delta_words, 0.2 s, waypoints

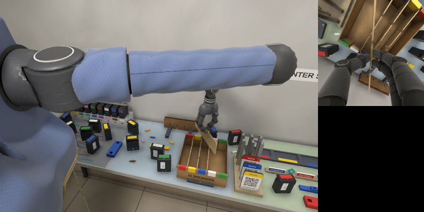R 263 726 956, 0 100 1, -97 0 -25, 0, tips 0 -11 176, 15 11 178, -15 11 178. Base. Camera 923, -1 51 86, 100 1 0

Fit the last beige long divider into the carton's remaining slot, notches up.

R right 30 down 3 near 53 cw 15t500507496i500493497m500493497 B500501500
